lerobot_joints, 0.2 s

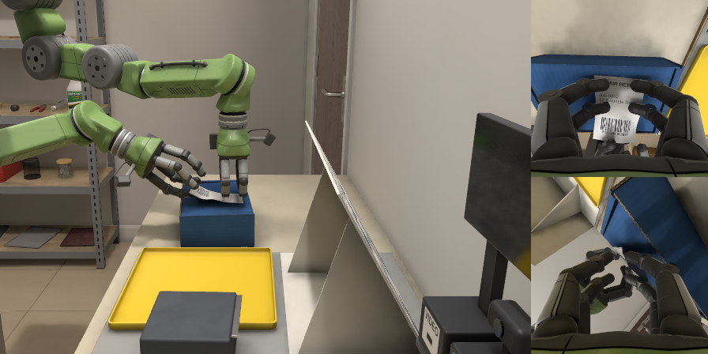R joints -44 -45 50 93 -31 -70 -65, 470 -52 120, 87 -7 -48, -34 61 -71, 15, tips 19 -16 146, 18 15 146, -18 16 146, -18 -16 146. L joints -26 16 58 22 39 -117 160, 553 -32 86, 0 0 -100, 8 -100 0, 26, tips 18 21 131, 18 -21 131, -18 -20 130, -18 21 131. Torso joints 734. Base. Camera 582 -1134 456, 4 96 -29, 100 -3 1
{"right_j1.pos": -44.1, "right_j2.pos": -45.3, "right_j3.pos": 49.6, "right_j4.pos": 93.4, "right_j5.pos": -30.7, "right_j6.pos": -69.8, "right_j7.pos": -65.1, "right_grip.pos": 12, "right_thumb_x.pos": 18.6, "right_thumb_y.pos": -15.8, "right_thumb_z.pos": 146.3, "right_index_x.pos": 18.4, "right_index_y.pos": 15.4, "right_index_z.pos": 146.3, "right_middle_x.pos": -18.4, "right_middle_y.pos": 15.6, "right_middle_z.pos": 146.2, "right_ring_x.pos": -18.4, "right_ring_y.pos": -16.0, "right_ring_z.pos": 146.4, "left_j1.pos": -25.9, "left_j2.pos": 16.0, "left_j3.pos": 57.6, "left_j4.pos": 21.7, "left_j5.pos": 39.4, "left_j6.pos": -117.4, "left_j7.pos": 160.2, "left_grip.pos": 20, "left_thumb_x.pos": 18.2, "left_thumb_y.pos": 21.0, "left_thumb_z.pos": 130.6, "left_index_x.pos": 18.4, "left_index_y.pos": -20.6, "left_index_z.pos": 130.7, "left_middle_x.pos": -18.4, "left_middle_y.pos": -20.5, "left_middle_z.pos": 130.5, "left_ring_x.pos": -18.4, "left_ring_y.pos": 20.8, "left_ring_z.pos": 130.5, "t1.pos": 734.0, "forward.pos": 0.0, "left.pos": 0.0, "turn_left.pos": 0.0}

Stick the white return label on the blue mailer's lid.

{"right_j1.pos": -44.1, "right_j2.pos": -45.2, "right_j3.pos": 49.6, "right_j4.pos": 93.4, "right_j5.pos": -30.8, "right_j6.pos": -69.8, "right_j7.pos": -65.0, "right_grip.pos": 13, "right_thumb_x.pos": 18.6, "right_thumb_y.pos": -15.9, "right_thumb_z.pos": 146.3, "right_index_x.pos": 18.4, "right_index_y.pos": 15.8, "right_index_z.pos": 147.0, "right_middle_x.pos": -18.4, "right_middle_y.pos": 16.0, "right_middle_z.pos": 146.3, "right_ring_x.pos": -18.4, "right_ring_y.pos": -16.2, "right_ring_z.pos": 146.4, "left_j1.pos": -26.1, "left_j2.pos": 15.8, "left_j3.pos": 55.9, "left_j4.pos": 22.2, "left_j5.pos": 38.2, "left_j6.pos": -115.1, "left_j7.pos": 159.0, "left_grip.pos": 20, "left_thumb_x.pos": 18.2, "left_thumb_y.pos": 21.2, "left_thumb_z.pos": 130.7, "left_index_x.pos": 18.4, "left_index_y.pos": -20.8, "left_index_z.pos": 130.8, "left_middle_x.pos": -18.4, "left_middle_y.pos": -20.7, "left_middle_z.pos": 130.8, "left_ring_x.pos": -18.4, "left_ring_y.pos": 20.6, "left_ring_z.pos": 130.9, "t1.pos": 734.0, "forward.pos": 0.0, "left.pos": 0.0, "turn_left.pos": 0.0}
